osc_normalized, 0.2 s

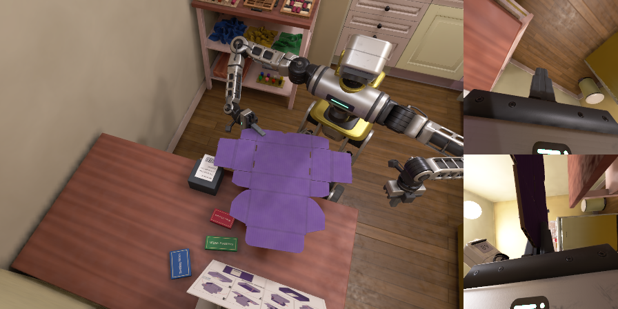R 344 -205 987, 24 96 11, 13 8 -99, 3. L 327 352 1011, 9 10 -99, -64 76 2, 0. Base. Camera 993 159 2059, -40 -33 -86, -60 80 -3

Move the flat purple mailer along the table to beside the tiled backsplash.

[0.000, 0.000, 0.000, 0.000, 0.000, 0.000, 1.00, 0.000, 0.000, 0.000, 0.000, 0.000, 0.000, 1.00, 0.017, 0.000, 0.156]
